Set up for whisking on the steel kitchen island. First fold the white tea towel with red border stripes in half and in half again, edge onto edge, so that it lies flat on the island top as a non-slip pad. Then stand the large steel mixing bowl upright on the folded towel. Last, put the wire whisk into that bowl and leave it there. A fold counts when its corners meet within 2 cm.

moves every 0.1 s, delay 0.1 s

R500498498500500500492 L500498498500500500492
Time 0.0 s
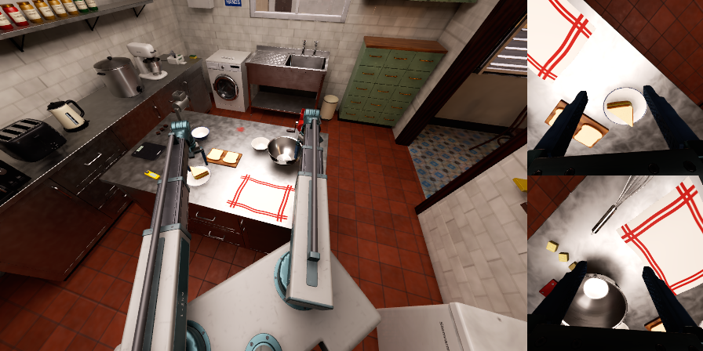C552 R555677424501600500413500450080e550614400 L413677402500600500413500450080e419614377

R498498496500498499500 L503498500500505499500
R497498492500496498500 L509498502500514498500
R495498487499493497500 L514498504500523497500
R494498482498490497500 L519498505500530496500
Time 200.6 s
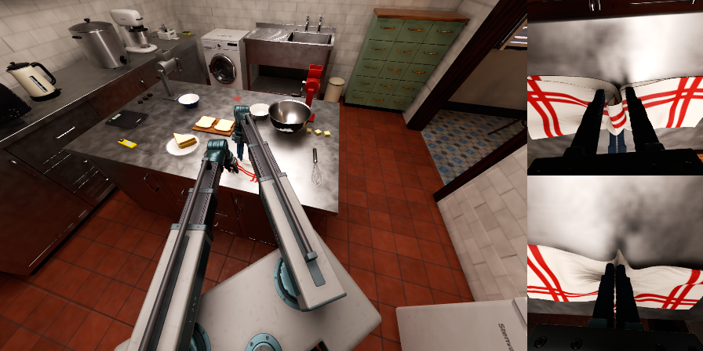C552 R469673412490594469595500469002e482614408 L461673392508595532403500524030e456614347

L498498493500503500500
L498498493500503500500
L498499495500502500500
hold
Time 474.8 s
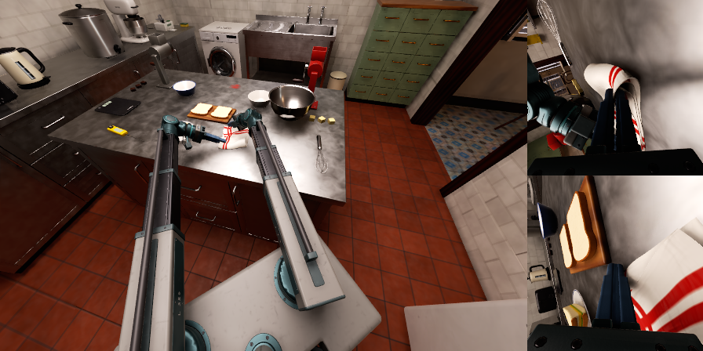C552 R452650458442557559540582459000e494614397 L452646416585550514448585509002e406614384

hold
hold
L500495498497498498500
L500492497494496495500
L500491498493496495500
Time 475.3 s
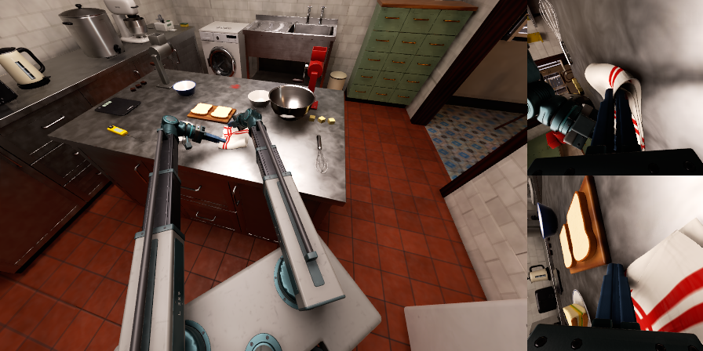C552 R452650458442557559540582459000e494614397 L452644416586548514451587504002e406614383

L500492500493496495528
hold
L499497499
hold
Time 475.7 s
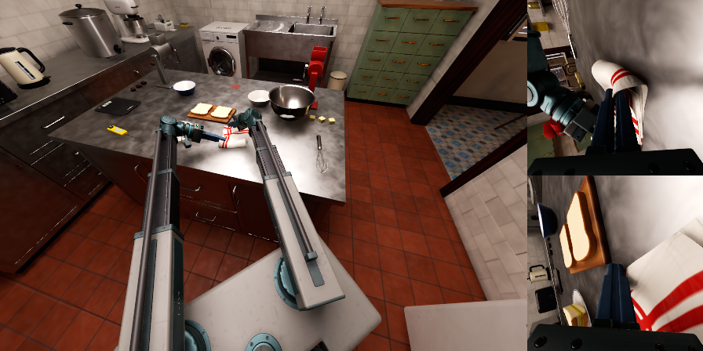C552 R452650458442557559540582459000e494614397 L452643416588545515455589496007e405614383

hold
hold
L500499500499499500500
L499499500496498500500
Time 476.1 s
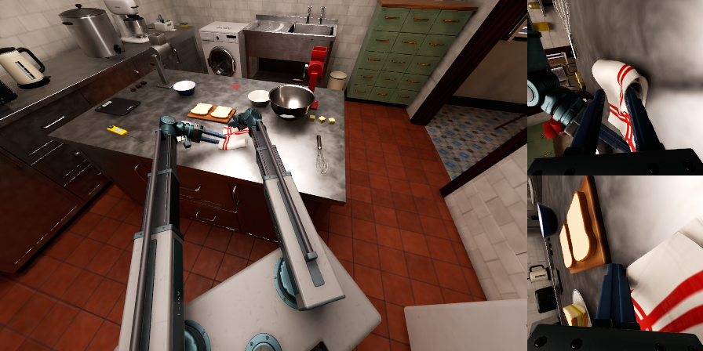C552 R452650458442557559540582459000e494614397 L452643416588545515455589495030e405614383

L497499499494497499500
L495500499493497500500
L495501499494497500500
L497500499496498500500
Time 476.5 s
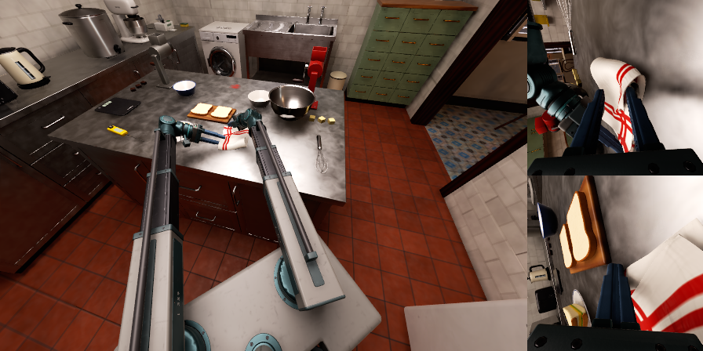C552 R452650458442557559540582459000e494614397 L450643416588546514456588485030e403614383

hold
hold
L495497498
L490495499501500498515
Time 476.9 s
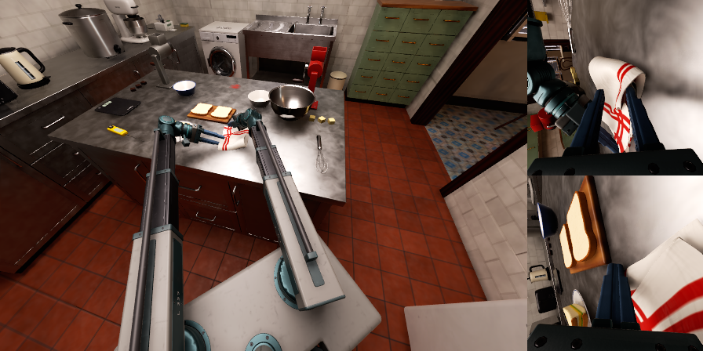C552 R452650458442557558540582459000e494614397 L449643416588546514456588484030e402614383

L486491506502498497500
L485489515503496495500
L487488528504494495500
L491489540505492496500
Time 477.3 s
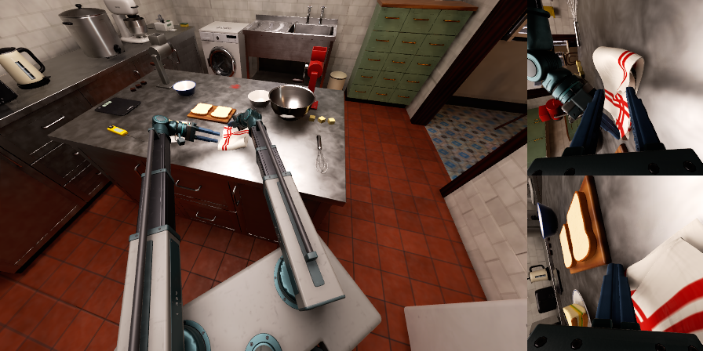C552 R452650458442557559540582459000e494614397 L443639422589540521462591485045e396614386

L495492546505491498500
L498495547504490500500
L501498546503491500500
L504498544501492500500
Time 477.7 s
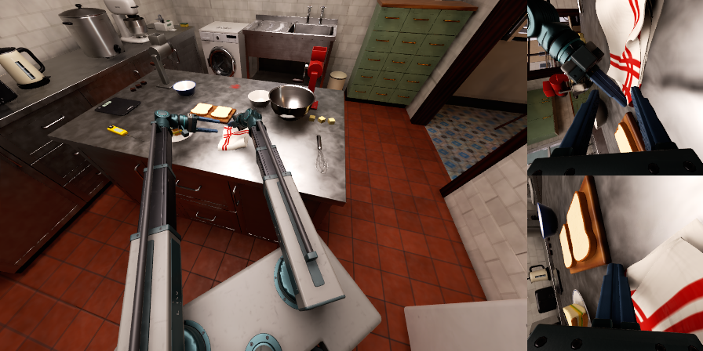C552 R452650458442557559540582459000e494614397 L442638443586537535465593486045e397614397

L506499536
L508500526500498501500
L505500514
hold
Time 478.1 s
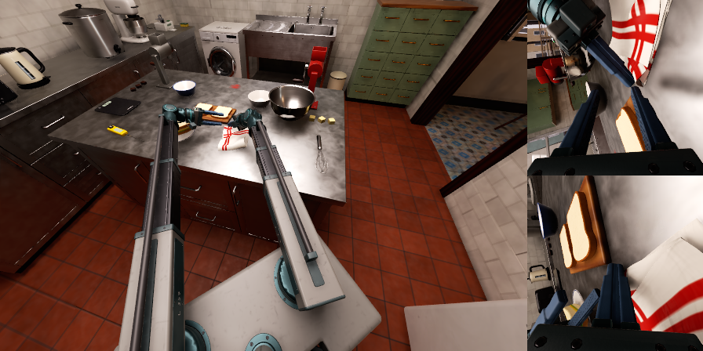C552 R452650458442557559540582459000e494614397 L445638455584538538465592484045e400614407

hold
hold
L505497503500500500505
L510496508501500499500
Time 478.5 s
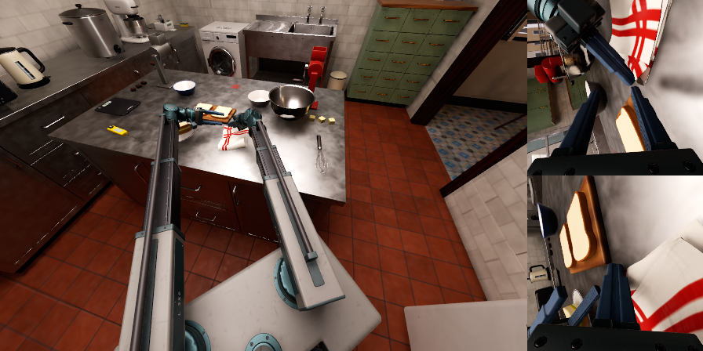C552 R452650458442557559540582459000e494614397 L445638456584538539466593484045e400614407

L512498507500500500500
L510500503
L507503499499500502500
L503505497499500503500
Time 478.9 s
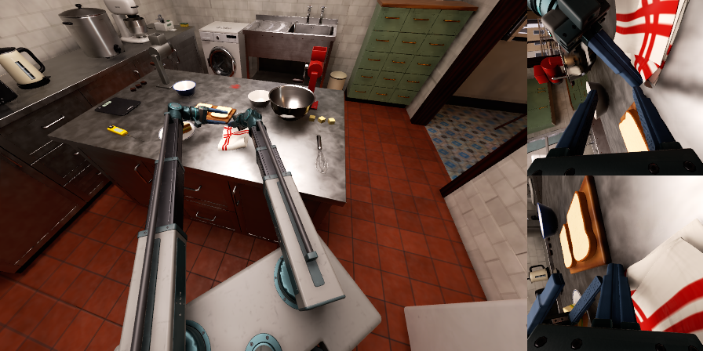C552 R452650458442557559540582459000e494614397 L449639458584539538465592484050e404614409

L501504495499500503500
L501504495499500502500
L501504495499500502500
L501504496499500503500
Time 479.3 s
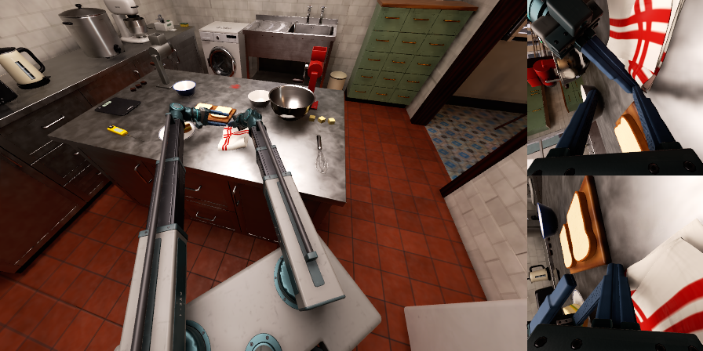C552 R452650458442557559540582459000e494614397 L450641456582543538461590482050e405614408

L501504497
L501503498499500502500
L501502498
L501502498499500501500
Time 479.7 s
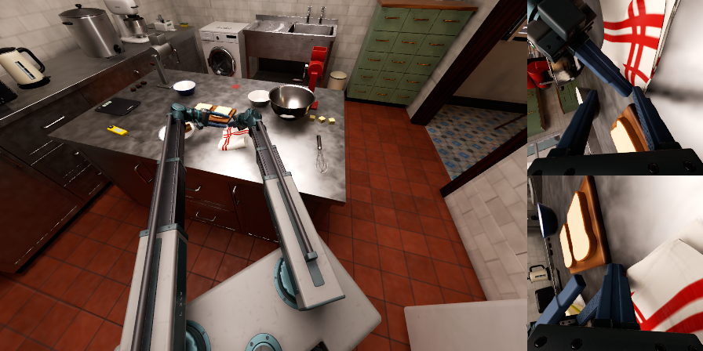C552 R452650458442557559540582459000e494614397 L450643455581546537458589481049e407614408

hold
hold
hold
R500498499501500500500
R500495498502500501500
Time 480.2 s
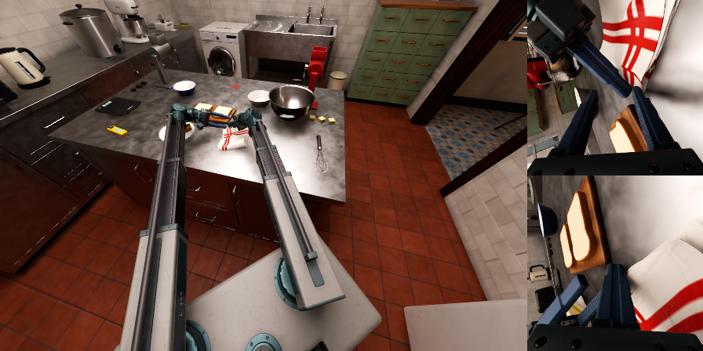C552 R452649458442556559539583460000e494614397 L450643455581546537458589480049e407614408

R501495495502500501500
R501496493501500501500
R500498494
R500500495500500499500
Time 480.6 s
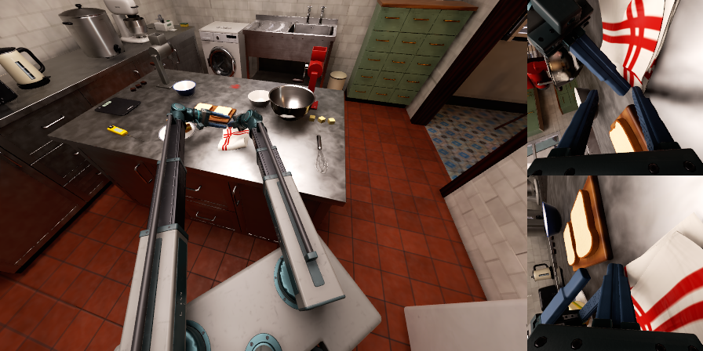C552 R452648456441555560538584461000e495614394 L450643455581546537458589480049e407614408

R500501497499500499500
R500501498499500499500
R500501499499500499500
R499502498
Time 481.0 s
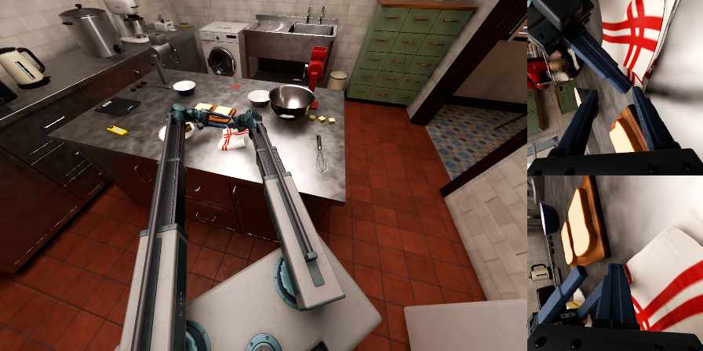C552 R452649455442556559539583460000e494614394 L450643455581546537458589480049e407614408

R499502499499500499500
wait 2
R500502499499499499500 L500499500
R500503499 L499497499501500499500
L497493499502500497500
R499503499499500498500 L494490498502501496480
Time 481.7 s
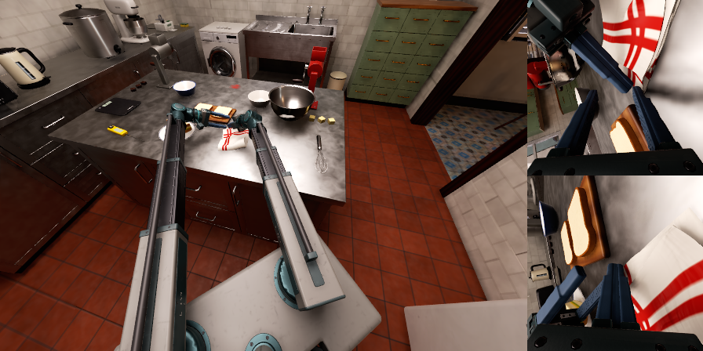C552 R452649455442556559539583460000e494614395 L450642455581545537459589481050e406614408

L488489492502502495500
L482491484501504496500
L481496469498505497500
L483500456495506499500
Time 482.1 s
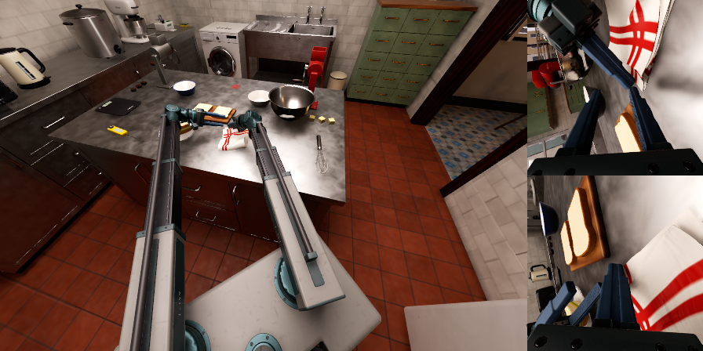C552 R452649456442556559539583460000e494614394 L444639450585540534464592484030e398614403

L491503449493507500500
L499504449492508500500
L506505453491507501500
L510506459491506501500
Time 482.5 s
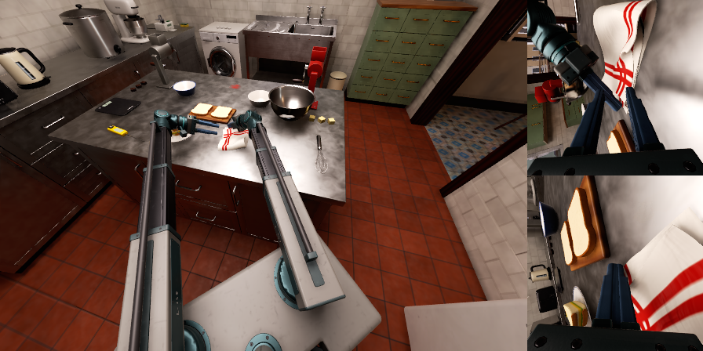C552 R452649456442556559539583460000e494614394 L441640429588542522462590478030e395614391

R500503499 L514505471493503502500
L514505484495500502500
L509502494
L503500499
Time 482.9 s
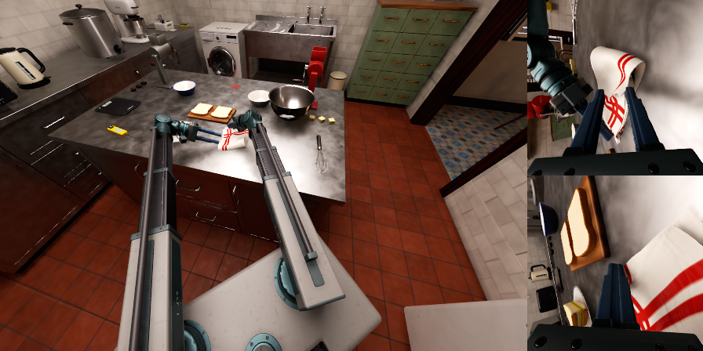C552 R452649456442556559539583460000e494614395 L447643418588546515460587471030e401614385

hold
R499503499
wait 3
L500500500
hold
hold
L503502499499500501500
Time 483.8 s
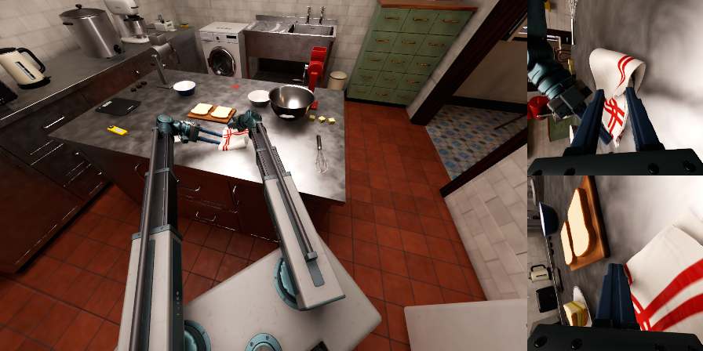C552 R452649456442556559539583460000e494614394 L447643418587546515459587471030e401614385

L506504499499500502500
L507503500
L507501501500500501500
L507500503
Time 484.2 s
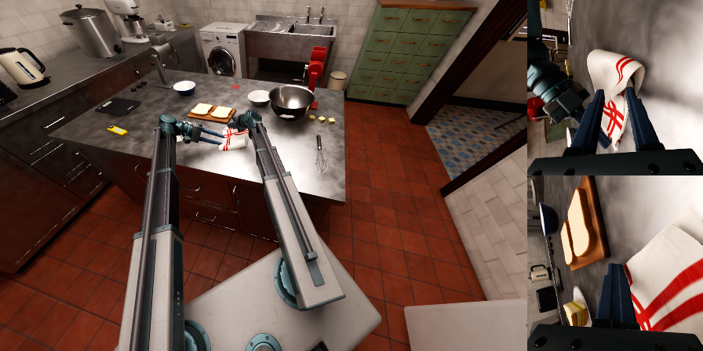C552 R452649456442556559539583460000e494614394 L450644418586548514457585470030e404614386

L506500505
L506500505
L507500504
L507500503
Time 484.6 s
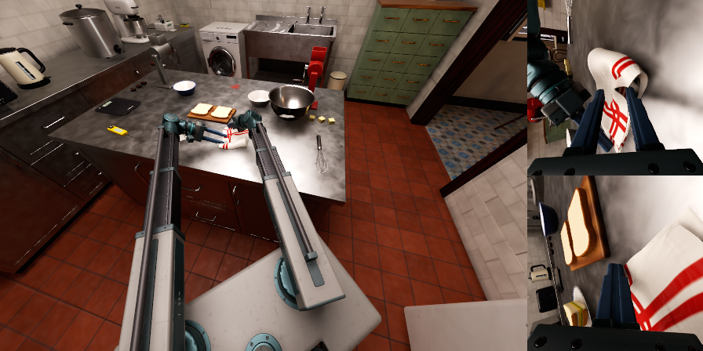C552 R452649456442556559539583460000e494614394 L453645420586549514457585470030e406614388

L506500502
L505501501500500501500
L503501501
L501501500
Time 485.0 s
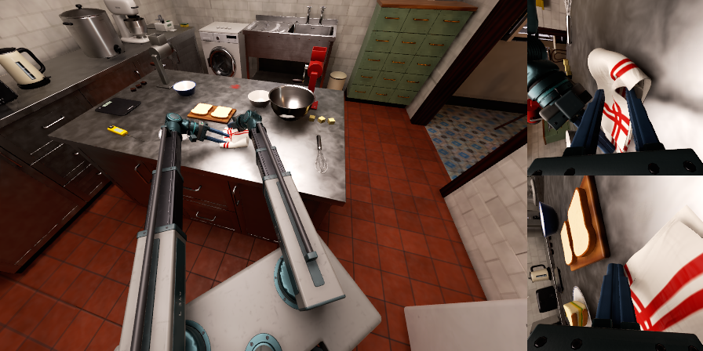C552 R452649456442556559539583460000e494614394 L455645421586549514456585470030e408614388

L500501500500500501500
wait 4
L500500499
L500501497
L501501495
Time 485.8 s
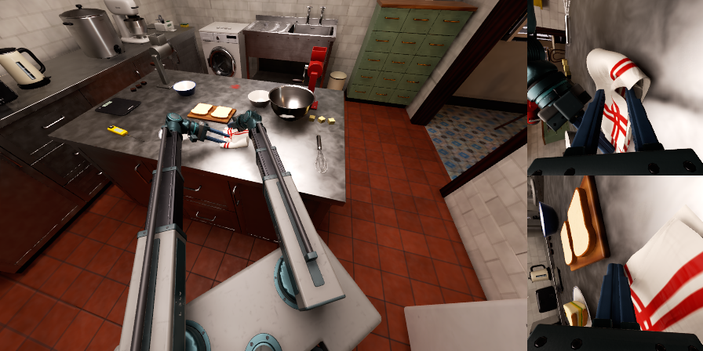C552 R452649456442556559539583460000e494614395 L455645421585550514456584470029e409614388

L501500494
L501500494
L501500494
hold
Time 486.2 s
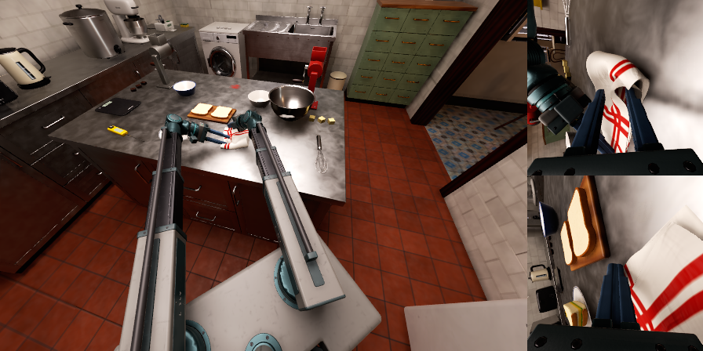C552 R452649456442556559539583460000e494614395 L455645419585550515456585470029e409614386

hold
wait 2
L500500497
L500500496
L500499497499500499500
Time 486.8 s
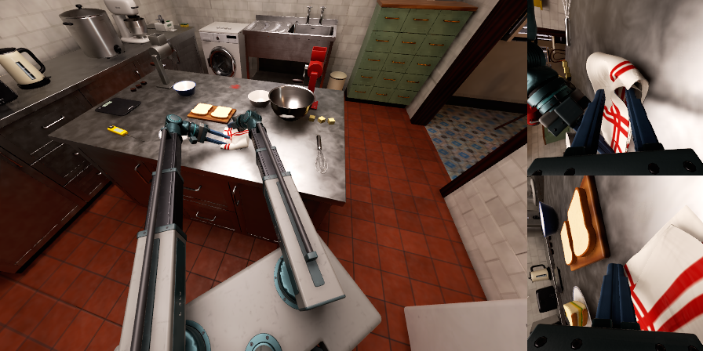C552 R452649456442556559539583460000e494614395 L455645418585550515456585470029e409614385

L500497498
L498495499500500498500
L496494501501500497500
L493494502502501498500
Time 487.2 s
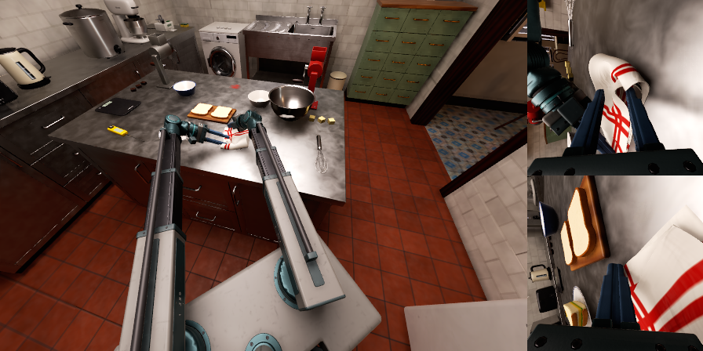C552 R452649456442556559539583460000e494614394 L455644418587547515458586470030e408614385

L490495502504502498500
L487496502505503499500
L485497503506503499500
L485497505505503500500
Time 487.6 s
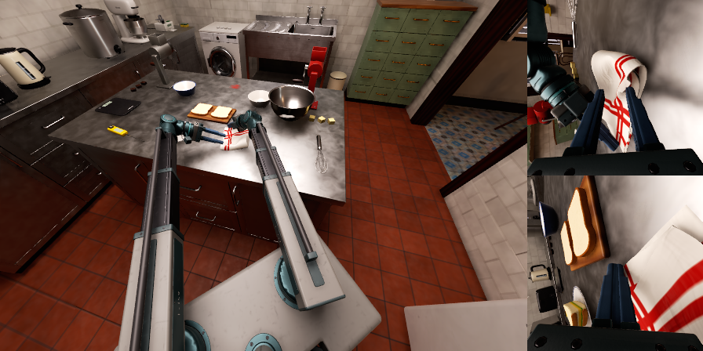C552 R452649456442556559539583460000e494614394 L449642419588545515459588478030e402614386

L486498506504502500500
L489498509503501500500
L492499511503501500500
L495499508
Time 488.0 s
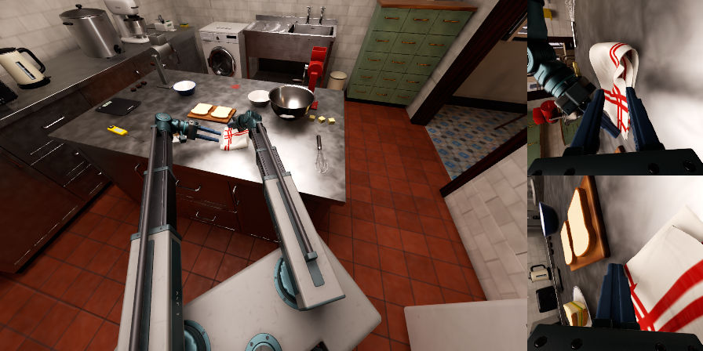C552 R452649456442556559539583460000e494614394 L445642423588544515458589484030e398614390

hold
hold
hold
L508501504502501501500
L515503508505503503500
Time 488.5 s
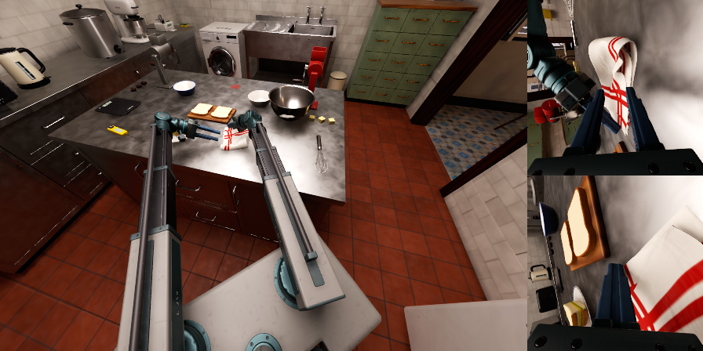C552 R452649456442556559539583460000e494614395 L445642424588544515458589485030e398614391

L518504509505503503500
L517504507504502503500
L512504504502501503500
L507504501500500503500
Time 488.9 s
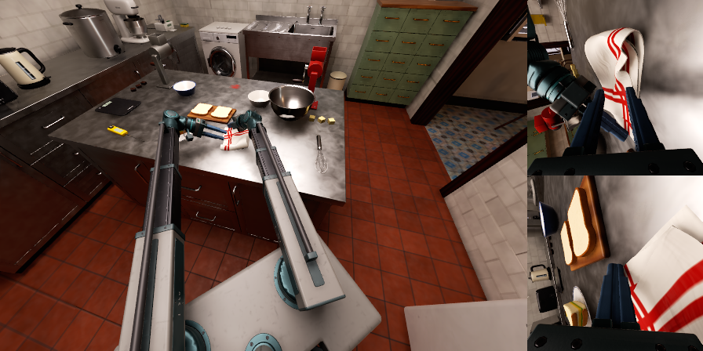C552 R452649455442556559539583460000e494614394 L452644427587548515453588492030e405614394

R499502499499499499500 L503504500500500502500
L501504500500500502500
R500500499500499500500 L500503500500500502500
R500498499501500500500 L501503500
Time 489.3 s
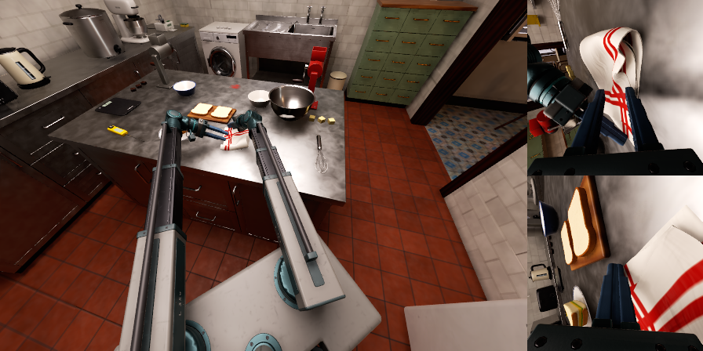C552 R452649455442556559539583460000e494614394 L453645427585550515451587492028e406614394

R500494499502500502500
R499491499502499504500 L501502500499500501500
R496489496500495506500
R491489492498490509500
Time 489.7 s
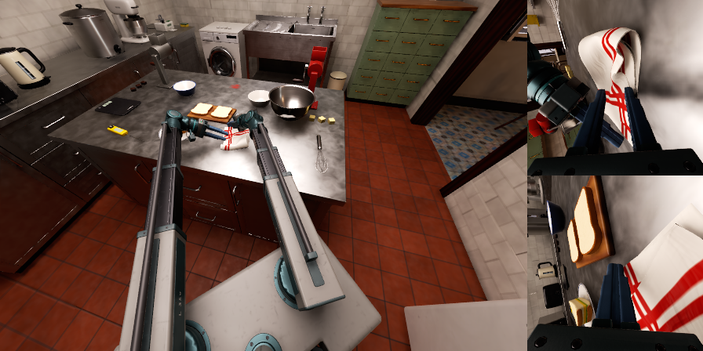C552 R451646454437551558535586463000e496614394 L453645427585550514451587492027e406614394

R490491491494487510500
R491493491490486510500
R494497490488486508500
R495499487487485505500
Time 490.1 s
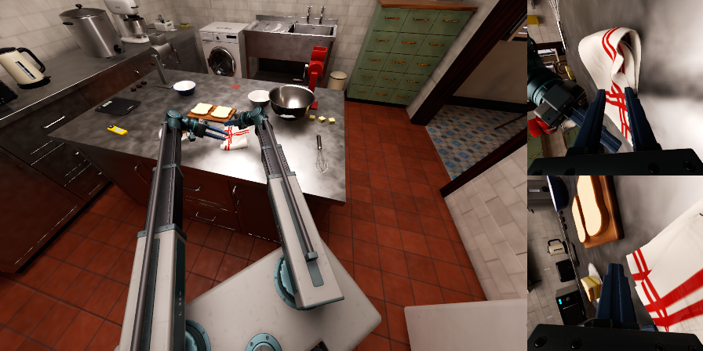C552 R447643450420547538531586458000e501614402 L453645427585550514451587492027e406614394

R497502485488485503500
R498504483489487500500
R499505484492491498500
R501505486496494497500
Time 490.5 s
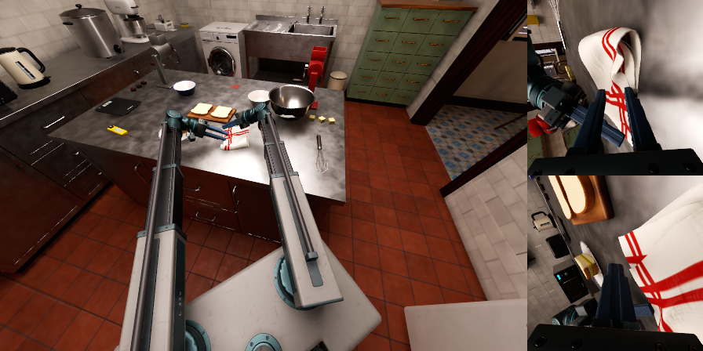C552 R446645444415550515538579452000e503614410 L453645427585550514451587492027e406614394

R501503491498497498500
hold
hold
hold
hold
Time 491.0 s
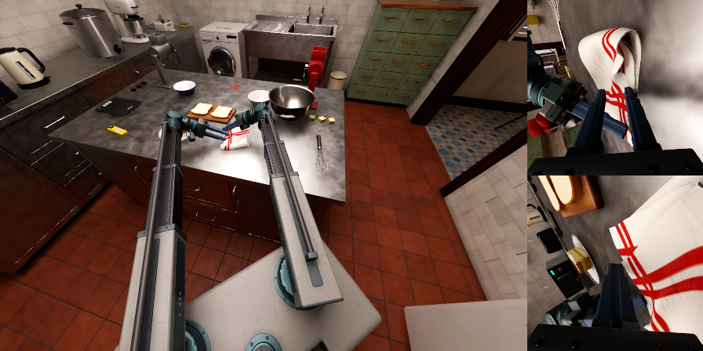C552 R447646442415551512540578451000e503614410 L453645427585550514451587492027e406614394

hold
R500499501
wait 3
L501499499502502500500
L500496498505503500500
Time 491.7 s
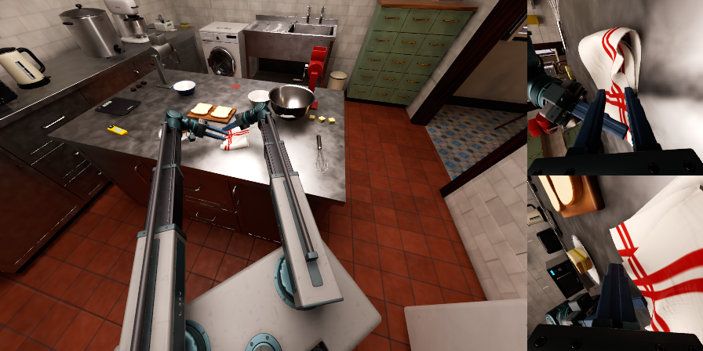C552 R447646442415551512540578451000e503614410 L453645427586550514451587494028e406614394

L500496495509505500500
L500496492511506501500
L501497491509505501500
L502498491507504502500
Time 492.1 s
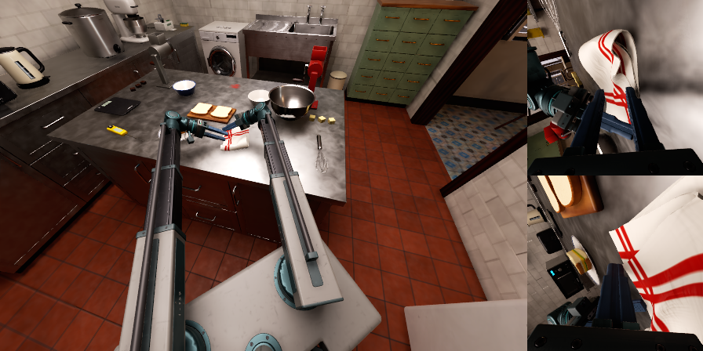C552 R447647442415551512540578451000e504614409 L453644424586548514450586510030e406614391

L502500494
L501501498501501502500
L501501499500500502500
L501502499
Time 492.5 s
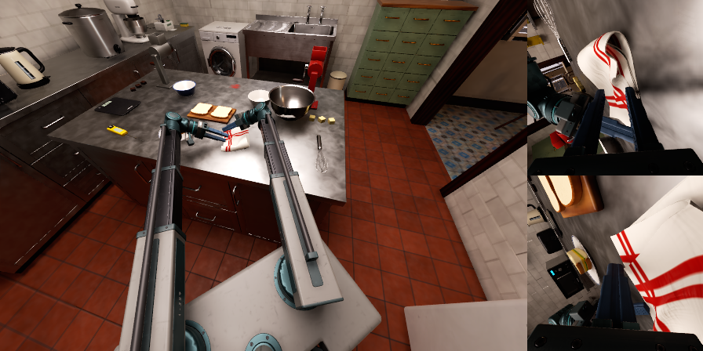C552 R447646442415551512540578451000e504614409 L453645423586549514449585513029e407614390

L501501499499500502500
hold
hold
R500499495 L501501499
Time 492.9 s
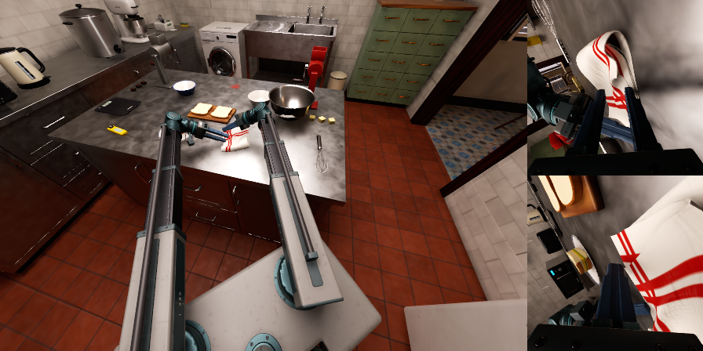C552 R447646442415551512540578451000e503614410 L453645423586550514449585513027e407614390

R499499490
R499500489500500499500
R500501491
R500500494500500499500
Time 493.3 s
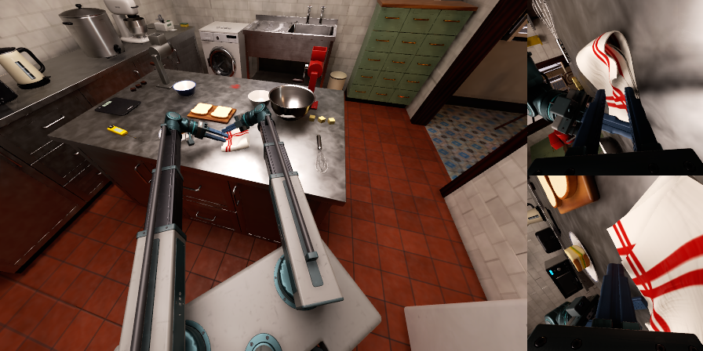C552 R446647438416552512541577451000e503614406 L453645423586550514449585513027e407614390

hold
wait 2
R500500499500500499500
R500501499500500498500
R500502499
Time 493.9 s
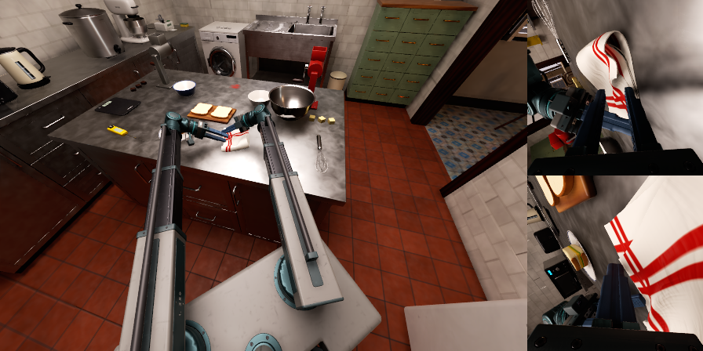C552 R446647437416553512542577451000e503614405 L453645423586550514449585513027e407614390

R500502499500500498500
hold
hold
hold
